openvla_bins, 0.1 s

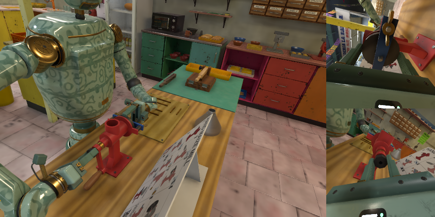R -240 150 620, 41 -43 81, 74 -35 -57, 31. L -156 64 783, -42 42 -80, -10 86 51, 90. Base. Camera 622, 10 -85 -51

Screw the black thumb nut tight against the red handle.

128 128 128 128 128 128 101 128 128 128 128 128 128 185 128 128 128
